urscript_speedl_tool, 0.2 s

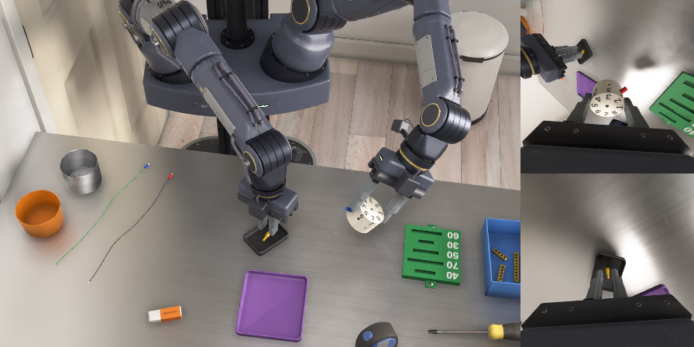R -6 1247 887, 0 100 0, 84 0 -55, 15. L 189 1154 856, -54 80 -27, 83 56 0, 60. Camera 1284, -1 77 63, 100 2 0

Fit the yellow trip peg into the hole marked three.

speedl(in_tool([0.014, 0.001, 0.062, 0.00, 0.04, 0.00]), a=5) # right
rq_move(220) # right
speedl(in_tool([0.000, 0.000, 0.000, 0.00, 0.00, 0.00]), a=5) # left
rq_move(140) # left
